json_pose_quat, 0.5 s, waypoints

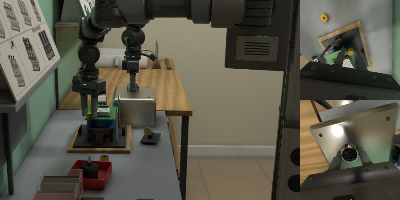R 514 -293 888, 0 0 -100, -22 98 0, 50. L 581 77 880, 0 0 -100, 93 -37 0, 30. Base. Camera 101 1509 1333, 18 -95 -26, -98 -19 2
{"right": {"position": [0.514, -0.293, 0.888], "rotation": [0.000, 0.109, -0.994, -0.002], "gripper": 0.050}, "left": {"position": [0.581, 0.077, 0.880], "rotation": [0.000, -0.827, -0.562, -0.001], "gripper": 0.030}, "base": [0.000, 0.000, 0.000]}

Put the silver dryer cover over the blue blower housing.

{"right": {"position": [0.514, -0.292, 0.913], "rotation": [0.001, 0.109, -0.994, -0.002], "gripper": 0.039}, "left": {"position": [0.580, 0.079, 0.902], "rotation": [0.001, -0.825, -0.565, 0.000], "gripper": 0.035}}
